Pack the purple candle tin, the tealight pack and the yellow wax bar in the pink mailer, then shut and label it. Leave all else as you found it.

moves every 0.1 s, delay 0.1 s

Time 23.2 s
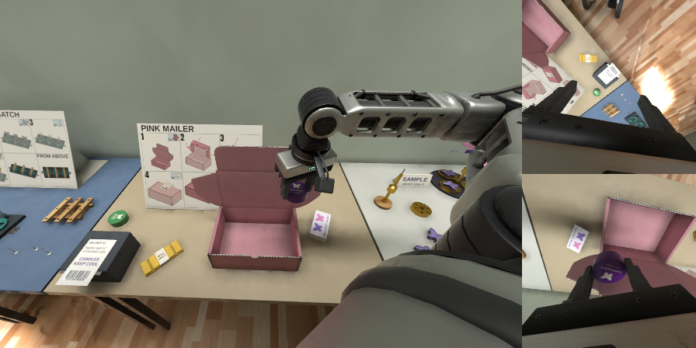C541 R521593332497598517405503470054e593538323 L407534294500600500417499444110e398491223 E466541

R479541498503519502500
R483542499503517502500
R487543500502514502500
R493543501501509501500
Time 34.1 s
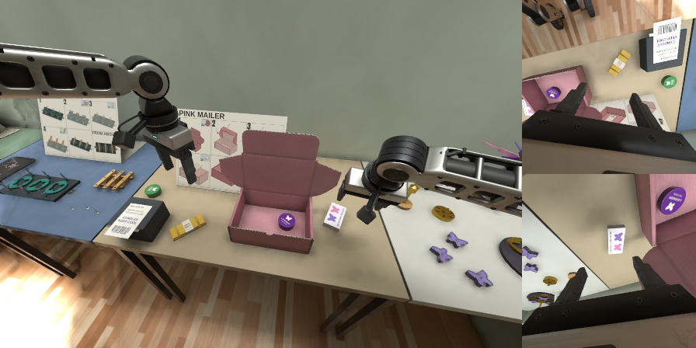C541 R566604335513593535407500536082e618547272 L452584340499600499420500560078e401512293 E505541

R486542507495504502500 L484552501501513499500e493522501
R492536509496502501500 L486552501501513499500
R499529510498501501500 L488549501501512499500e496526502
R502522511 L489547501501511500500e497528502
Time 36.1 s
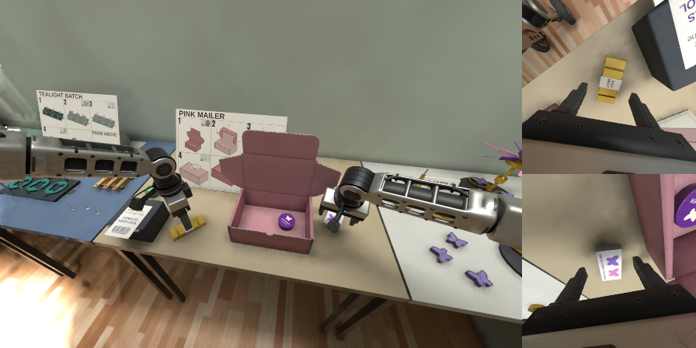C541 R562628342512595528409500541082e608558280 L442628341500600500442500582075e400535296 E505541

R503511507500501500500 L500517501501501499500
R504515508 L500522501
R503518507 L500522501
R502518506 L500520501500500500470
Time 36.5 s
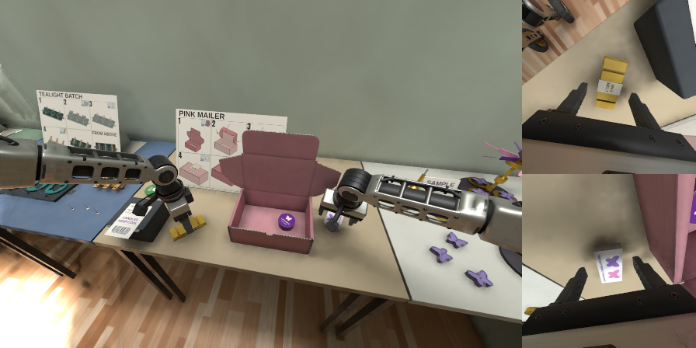C541 R563632345513595528409500542082e606560281 L442634341501600500443500582075e401539297 E505541

R502516505 L500514500
R502513503 L500507500
R501507502 L500502500
hold
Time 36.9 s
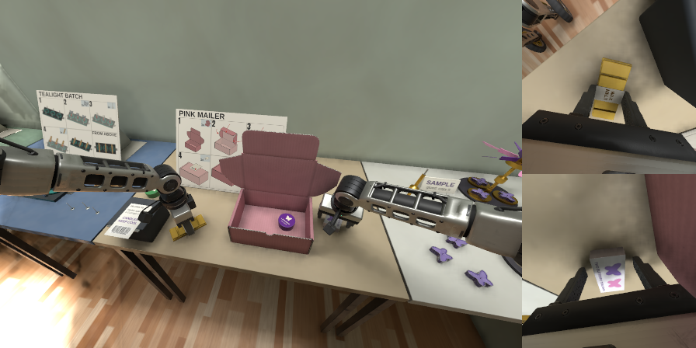C541 R564639347513595528409500542082e603563282 L442641342501600500443500582045e403542298 E505541

hold
R500500500500500500460 L500500500500500500490
R500501500500500500460 L500500500500500500490
R500501500500500500460 L500500500500500500490
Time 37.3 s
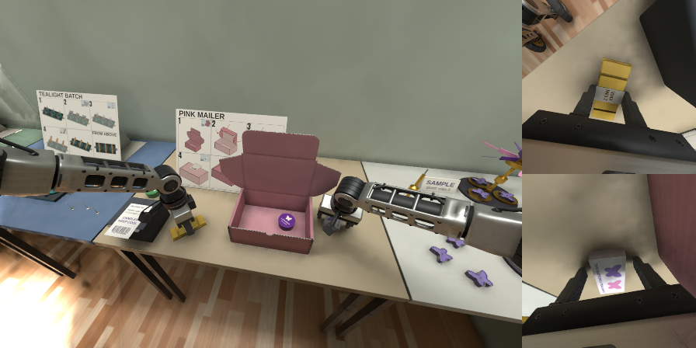C541 R564640347513595528409500542070e603563282 L442641342501600500443500582045e403542298 E505541

R500501500500500500490
R500501500500500500490
R500501500500500500490 L500499500
R500500500500500500490 L500496500
R500499499 L500486500
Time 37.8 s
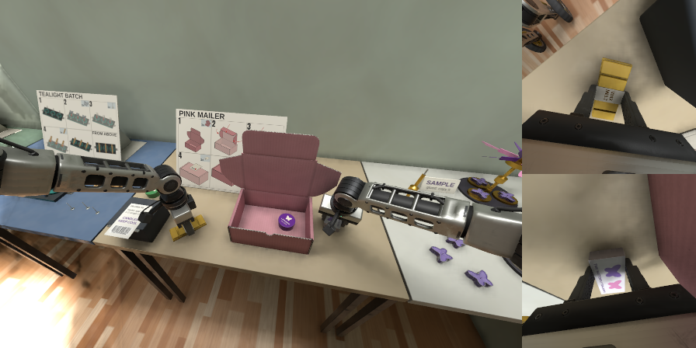C541 R564640347513595528409500542052e603563282 L442641341501600500443500582044e403542298 E505541

R499496498 L500475500
R498487497 L500468500
R497479495 L500467500e493482496
R496474490 L500475500
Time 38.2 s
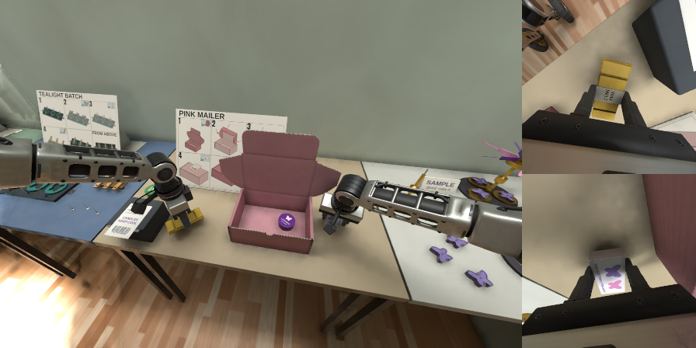C541 R563636346513595528409500541052e604563281 L442629342501600501443500582044e400538296 E505541

R495471487 L500485500
R493471485e509488498 L500493500
R492473484e508487499
R494480487
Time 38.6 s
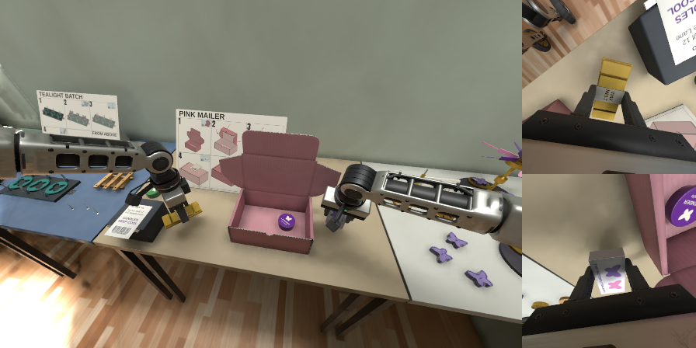C541 R561623340513595529409500541052e608557280 L442623342501600500443500582044e398533295 E505541

R497487492
hold
R499499499
hold
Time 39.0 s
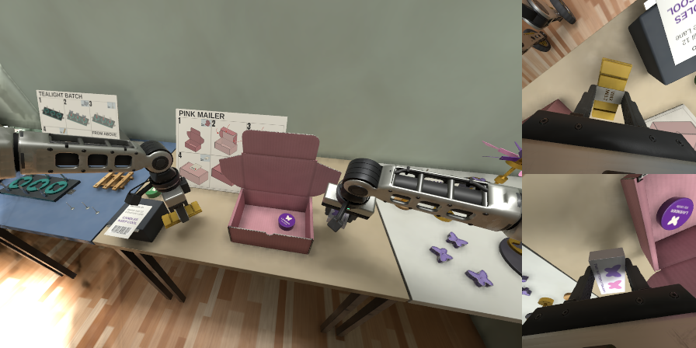C541 R559618337513595528409500542052e610554279 L442623342501600500443500582044e398534295 E505541

R500500500
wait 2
R500500501
hold
L500501500
hold
L500500500
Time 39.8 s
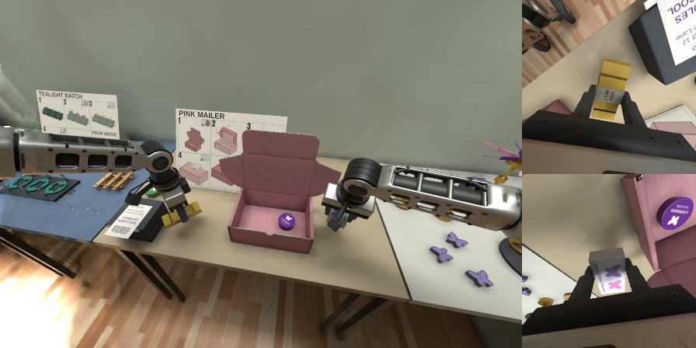C541 R559618337513595528409500542052e610554280 L442623342501600500443500582044e398534295 E505541

hold
R500500496
R501501489499500500500e503496496
R500500479498500500500
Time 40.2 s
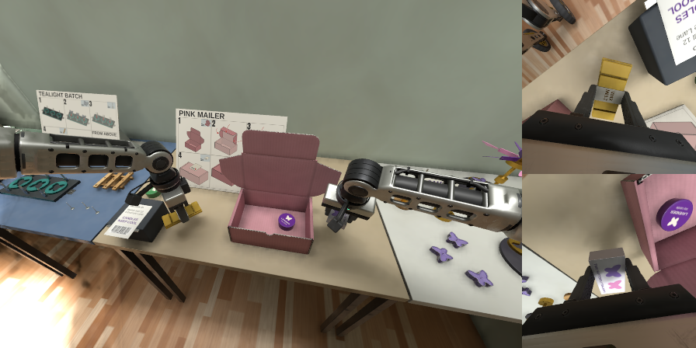C541 R559619336513595528409500541052e610555279 L442624342501600500443500582044e398534295 E505541

R496498470497500501500
R488496468497499500500
R477491474498497500500
R465487484499495500500
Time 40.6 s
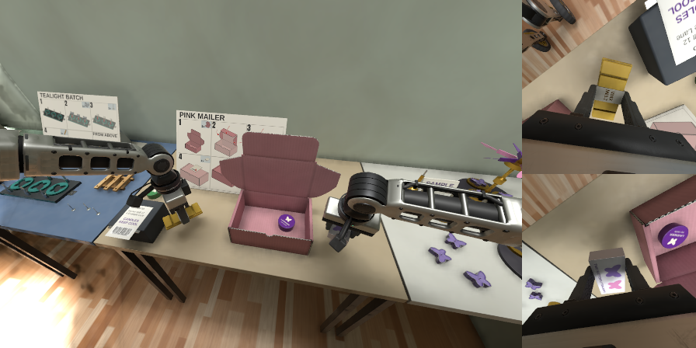C541 R554618322512596525408501539052e612556277 L442625342500600500443500582044e399534295 E505541

R457484496500494500500
R453484506501493500500e466498530
R452485513501493500500e463496530
R452488518501493500500e460497527
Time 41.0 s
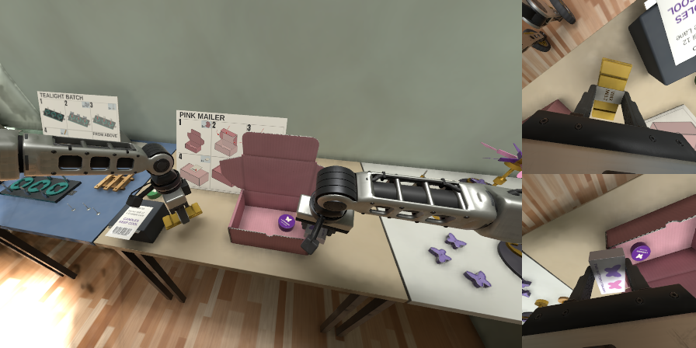C541 R536612323510596526405501531051e602556286 L442625342500600500443500582044e399534295 E505541

R453491522502494500500
R454496524502495500500
R456501526502495501500
R461509525501495501500
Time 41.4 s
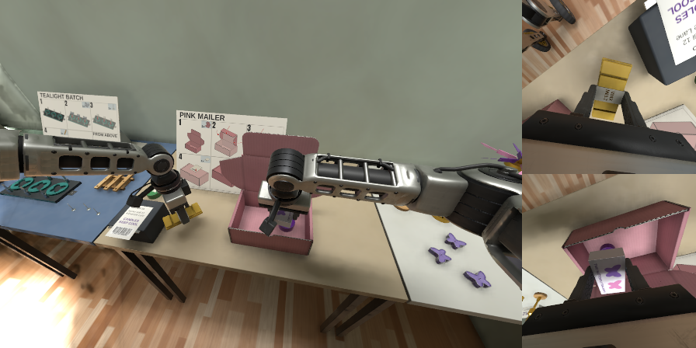C541 R513609334507595529402501522051e579556298 L442625342500600500443500582044e399534295 E505541

R468519522501496501500
R477528516
R487535510501498500500e482513498
R494539505e489514496
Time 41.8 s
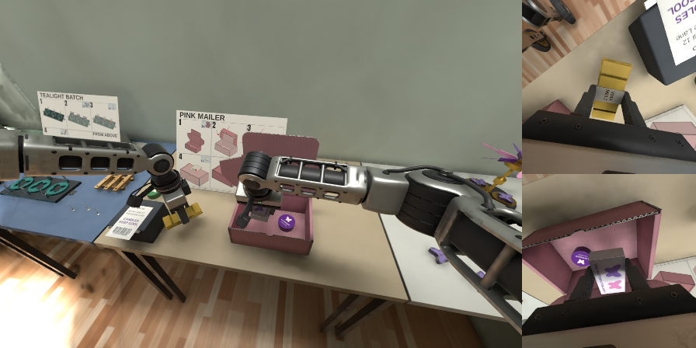C541 R503619341506595529402501518051e568559300 L442625342500600500443500582044e399534295 E505541

R499540502e493517494
R501536500e495516494
R501528500
R500520500
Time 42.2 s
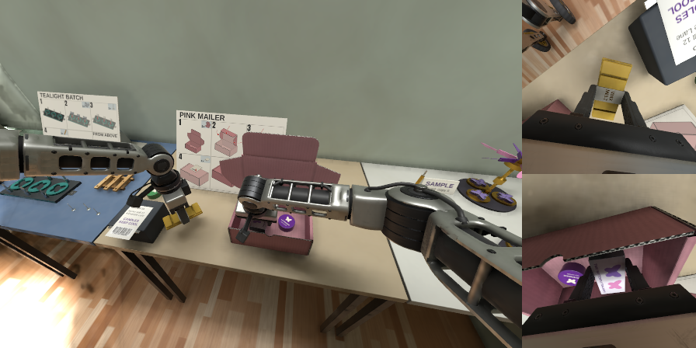C541 R502635342506595530402501517051e563565298 L442625342501600500443500582044e399534295 E505541

R500513500
R501508499
hold
R500500500
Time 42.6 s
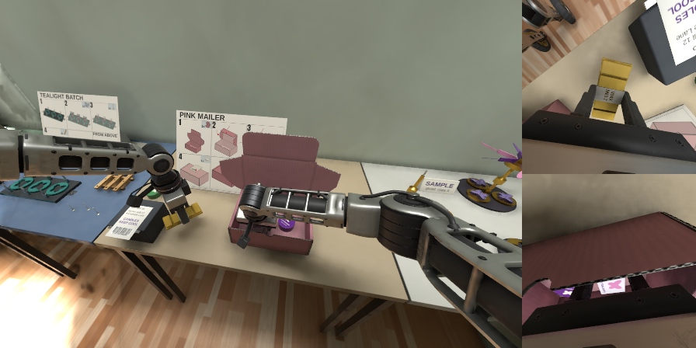C541 R502640342506595530401500517051e562569296 L442625342501600500443500582044e399534295 E505541

hold
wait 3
R500500500500500500515
hold
hold
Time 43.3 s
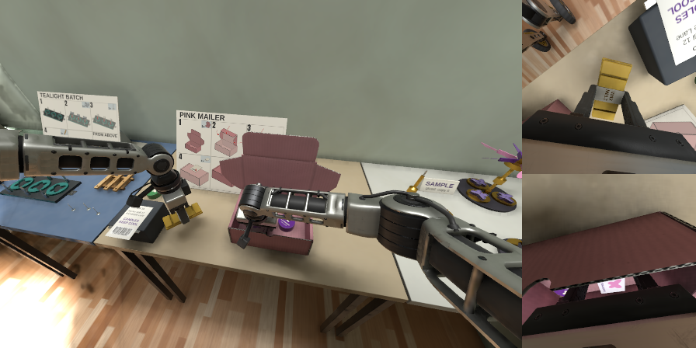C541 R502640342506595530401500517066e562569296 L442625342501600500443500582044e399534295 E505541

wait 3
R500492500
R500479500
R500466501 L503498500500499500500
R500458500e509479508 L508495500500497500500
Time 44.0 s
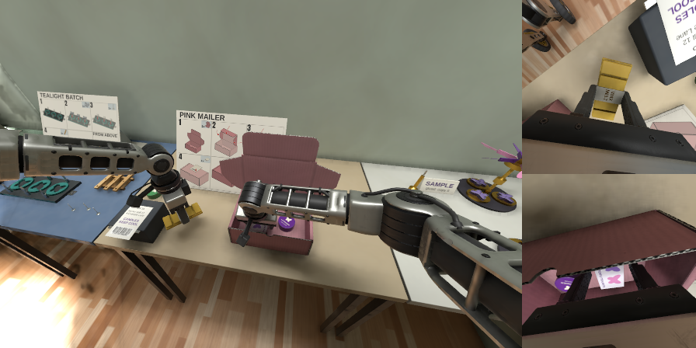C541 R502636342506595530401500517066e563567297 L442625342501600500443500582044e399534295 E505541

R501454500499498502500 L518491499500493500500
R501453500498494505500 L528487496499489501500
R503454498495489510495 L536484493499487501500
R507455497493484514500 L541484489499487500500e519491513
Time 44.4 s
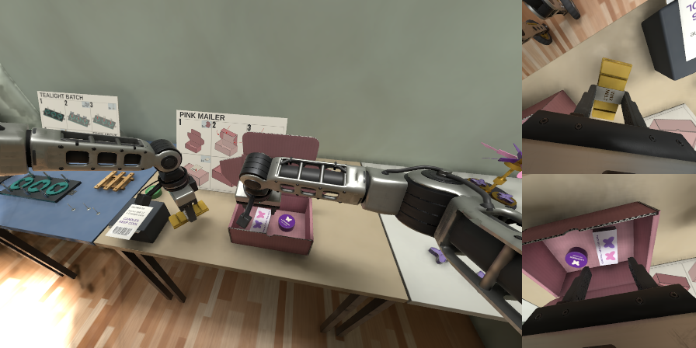C541 R502616342501596529401497513066e569558300 L450621341500600500435500576044e402533298 E505541

R513455497492482517497 L543486487500487500500e522492514
R520456496492482519500 L544488488500487500500e526493515
R527460497493483519496 L545490493500487500500e531495516
R534464498495485518500 L546492499500486500500e535497516
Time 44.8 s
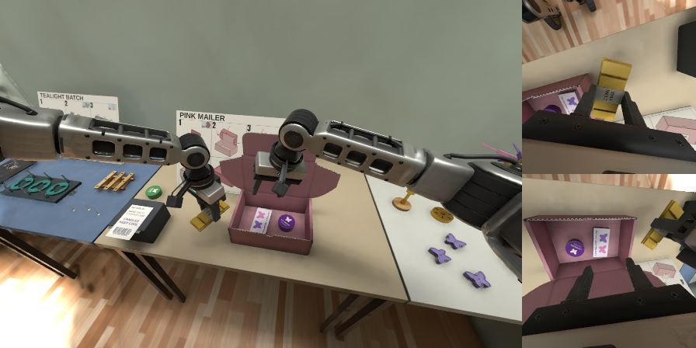C541 R508596340471595515404473489058e586553297 L469615336499600500421500561044e412530304 E505541

R539469500497486516496 L545494507500484500500
R543475501501486515500 L544497514500483499500
R546482503505487513497 L540502518500483499500
R547489504508488510500 L536508519500483499500
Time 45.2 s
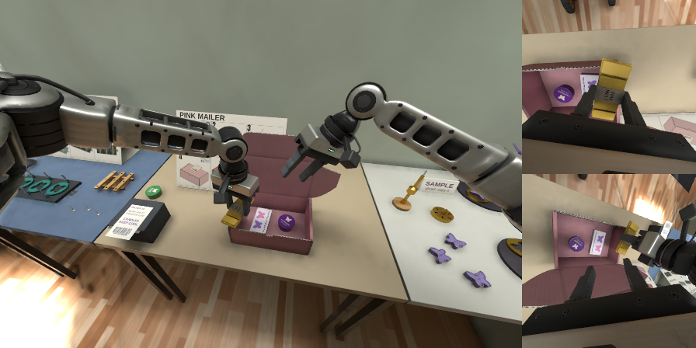C541 R525581340446584502419449470050e602553287 L489612338499600500409499541044e428530311 E505541

R545494505511489508496 L528516517500485499500
R542499506513489507500 L519525513501489500500
R539504507515489505496 L511531509501494500500e519518500
R535508508516489503500 L504533504e512518499
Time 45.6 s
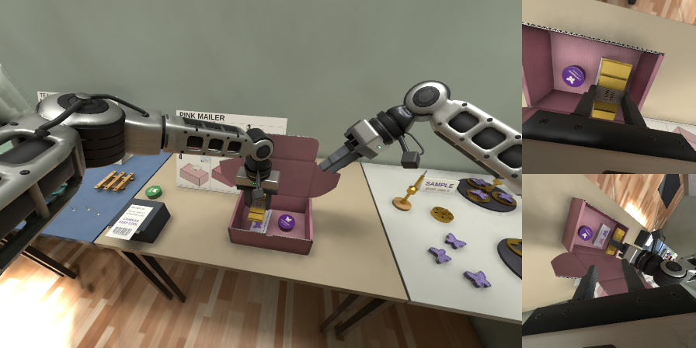C541 R545578342434575505434446448043e612555277 L502619345500600499402500519044e443537313 E505541

R530511509517489502497 L500529501e507518499
R525514510519489500500e507504489 L499524500e505514499
R520516510519488499500e504504492 L500517500
R514518510519487499500 L500511500
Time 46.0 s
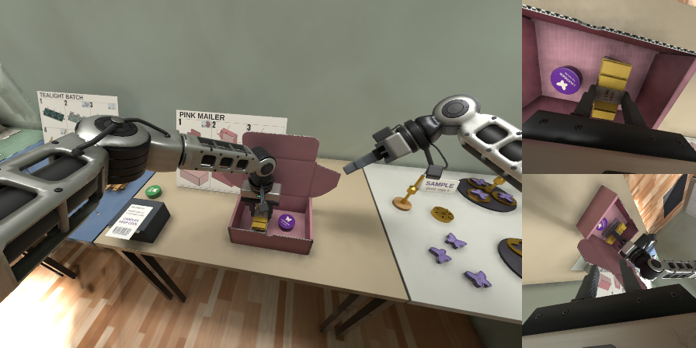C541 R560583346430571513448464423036e616557270 L503633346500600500402500517044e448545313 E505541

R508518511519486499500 L499506500
R505516511518485499500 L500503500500499500500
R504512509516485500500
R503508507513485501500
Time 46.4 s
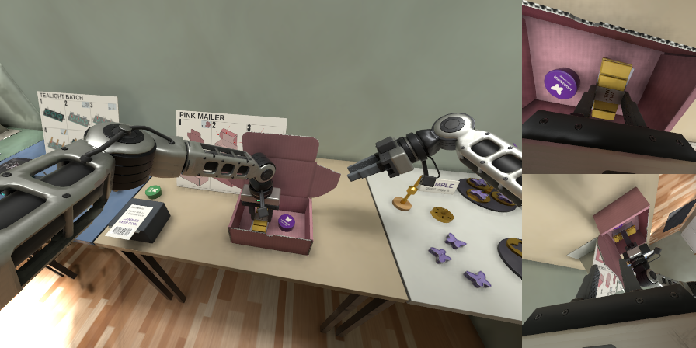C541 R563590351428567517464485408036e615561271 L503635346500600500401500517044e449547312 E505541

R503505505509488500500
R501502503505493500500
R500501501503496500500
hold
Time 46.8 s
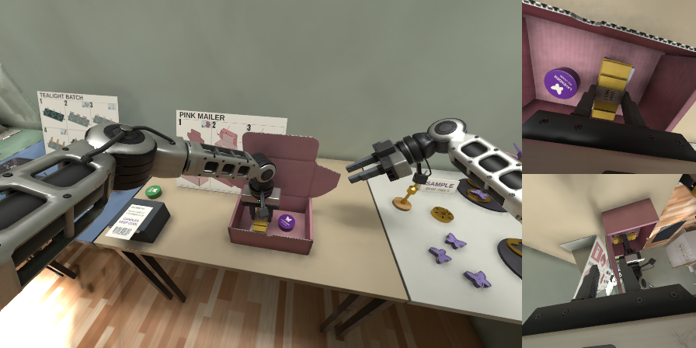C541 R564592353425564513481499402036e611563274 L503635346500600500401500517044e449547312 E505541

hold
hold
R501500501
L499500500500500500516
R500500500
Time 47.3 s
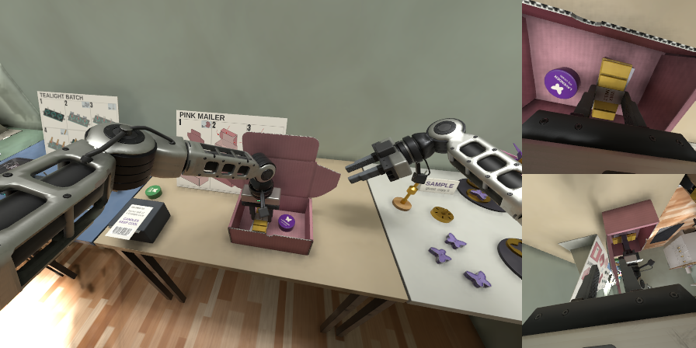C541 R565593353425564513483500401036e611563274 L503635346500600500401500517044e449547312 E505541

L500500500
hold
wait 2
L500497500
L500485500
